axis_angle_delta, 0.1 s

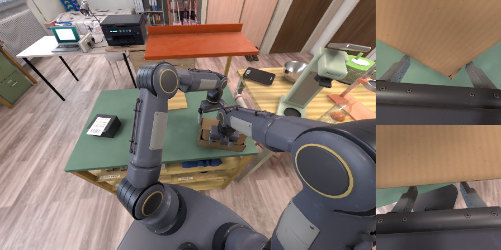R 406 38 85, 11 3 -99, 29 -96 1, 80. L 528 138 79, -15 -1 -99, -71 70 10, 105. Base. Camera 41 34 649, 56 27 -79, 43 -90 0

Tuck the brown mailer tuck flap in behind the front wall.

right position: 1.0 0.4 0.1; rotation: -0.21 0.98 0.00 2.1
left position: 0.3 -0.2 0.6; rotation: 0.60 0.67 -0.44 9.0; gripper: 10.5
base: 0.0 0.0 0.0
